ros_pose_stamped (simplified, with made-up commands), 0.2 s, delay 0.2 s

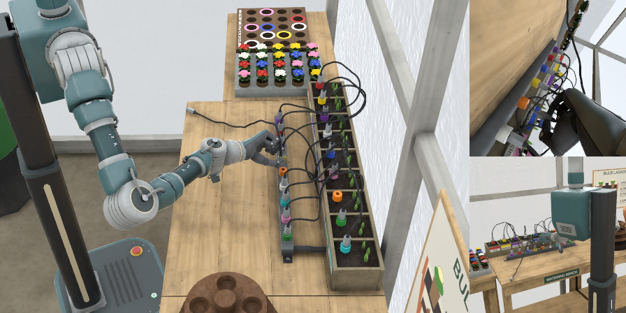R 542 -297 99, 76 -58 -29, 61 79 0, 2, tips 19 35 106, 18 60 106, 6 45 62, -10 43 56, -22 42 51. Base. Camera -40 -1353 1192, 28 69 -67, 92 -40 -3
pose: {position: {x: 0.5424, y: -0.2975, z: 0.0990}, orientation: {x: 0.257, y: 0.762, z: -0.193, w: 0.563}}
gripper: {position: 0.0022}
thumb: {thumb_x: 0.0190, thumb_y: 0.0353, thumb_z: 0.1057}
index: {index_x: 0.0184, index_y: 0.0595, index_z: 0.1063}
middle: {middle_x: 0.0064, middle_y: 0.0455, middle_z: 0.0622}
ring: {ring_x: -0.0101, ring_y: 0.0431, ring_z: 0.0557}
little: {little_x: -0.0219, little_y: 0.0419, little_z: 0.0506}
base: {forward: 0.0000, left: 0.0000, turn_left: 0.000}

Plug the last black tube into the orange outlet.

pose: {position: {x: 0.5500, y: -0.2970, z: 0.0920}, orientation: {x: 0.269, y: 0.772, z: -0.148, w: 0.556}}
gripper: {position: 0.0000}
thumb: {thumb_x: 0.0196, thumb_y: 0.0435, thumb_z: 0.1022}
index: {index_x: 0.0193, index_y: 0.0525, index_z: 0.1033}
middle: {middle_x: 0.0064, middle_y: 0.0455, middle_z: 0.0627}
ring: {ring_x: -0.0106, ring_y: 0.0436, ring_z: 0.0550}
little: {little_x: -0.0215, little_y: 0.0419, little_z: 0.0506}
